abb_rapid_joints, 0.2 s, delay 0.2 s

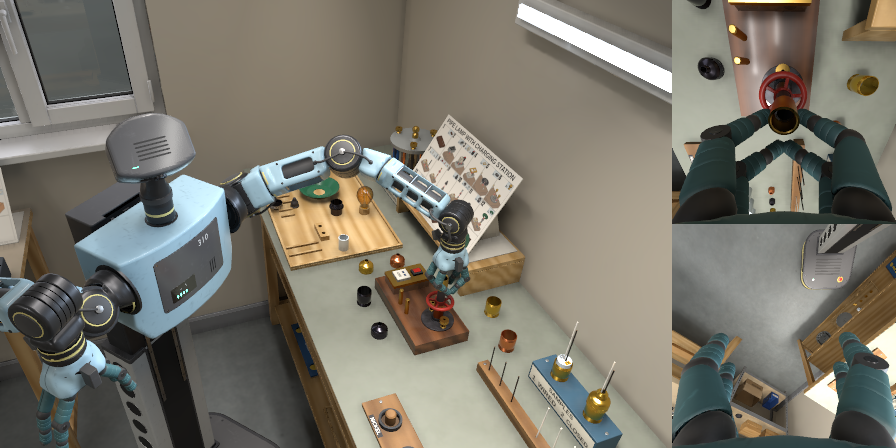R joints 37 134 -9 116 -43 102 103, 271 -389 424, 0 0 -100, 0 100 0, 112, tips 19 -66 131, 19 66 131, -19 66 131, -19 -66 131. L joints -60 141 29 61 -49 69 51, 572 417 180, 2 2 -100, 66 76 3, 22, tips 19 19 131, 19 -19 131, -19 -6 126, -19 6 127. Torso joints 767. Base. Camera 867 -657 1175, -41 69 -59, 86 51 0
T_ROB_R: MoveAbsJ [37.4,133.6,-9.0,116.2,-42.7,102.4,103.2], vmax, fine, tool0;
T_ROB_R: g_MoveTo 111.7;
T_ROB_R: Set_thumb [18.6,-65.9,131.2];
T_ROB_R: Set_index [18.6,65.7,131.2];
T_ROB_R: Set_middle [-18.6,65.7,131.2];
T_ROB_R: Set_ring [-18.6,-65.7,131.2];
T_ROB_L: MoveAbsJ [-59.6,141.0,28.7,61.0,-48.8,69.3,50.8], vmax, fine, tool0;
T_ROB_L: g_MoveTo 21.6;
T_ROB_L: Set_thumb [18.9,18.7,130.6];
T_ROB_L: Set_index [18.6,-19.1,130.7];
T_ROB_L: Set_middle [-18.6,-5.7,126.5];
T_ROB_L: Set_ring [-18.6,5.9,126.6];
Set_torso [766.9];
Set_base [0.0,0.0,0.0];

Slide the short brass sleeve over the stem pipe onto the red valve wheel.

T_ROB_R: MoveAbsJ [37.5,133.6,-9.1,116.3,-42.7,102.4,103.2], vmax, fine, tool0;
T_ROB_L: MoveAbsJ [-64.0,141.3,28.4,60.9,-48.5,64.8,50.9], vmax, fine, tool0;
T_ROB_L: g_MoveTo 7.1;
T_ROB_L: Set_thumb [18.9,5.7,125.8];
T_ROB_L: Set_index [18.6,3.7,120.8];
T_ROB_L: Set_middle [-18.6,1.7,122.6];
T_ROB_L: Set_ring [-18.6,-2.5,122.1];
Set_base [0.1,-0.1,0.0];
